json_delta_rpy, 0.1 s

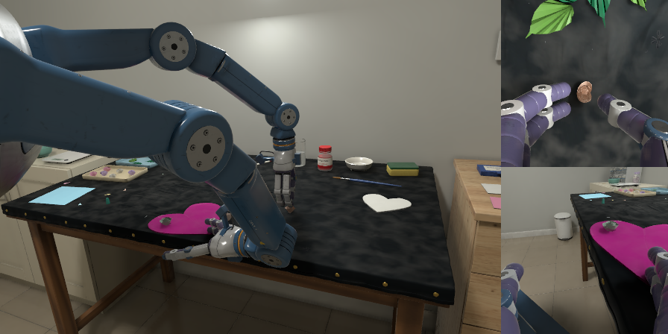R 403 171 21, -58 79 -21, 80 60 2, 126, tips 0 -75 146, 12 74 147, -12 74 147. L 695 237 42, 6 0 -100, 69 72 4, 28, tips 0 23 145, 12 -23 146, -12 -22 146. Camera 288 -565 425, 33 89 -30, 93 -36 -5

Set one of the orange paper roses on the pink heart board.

{"left": {"position": {"x": -0.4, "y": -0.2, "z": -5.4}, "rotation": {"roll": 0.2, "pitch": 0.0, "yaw": -0.6}, "grip": 0.20, "thumb": {"thumb_x": 0.0, "thumb_y": -1.0, "thumb_z": 0.7}}}
